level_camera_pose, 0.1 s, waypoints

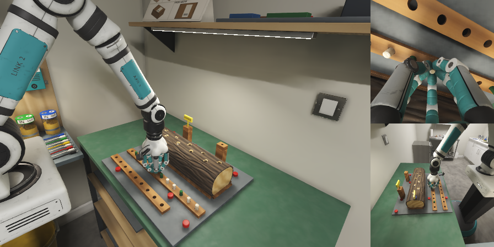R -101 517 640, 0 100 0, -21 0 98, 10, tips 0 -12 147, 12 -4 147, 8 11 147, -8 11 147, -12 -4 147. Base. Camera 561, 2 43 90, 100 -4 0
R475629410500600500479500598010t500500500i500500500m500500500r500500500l500500500 B500500500

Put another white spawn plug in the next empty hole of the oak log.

R474627410500600500479500598000t500509494i487504491m492488491r508489491l513504491 B500501500
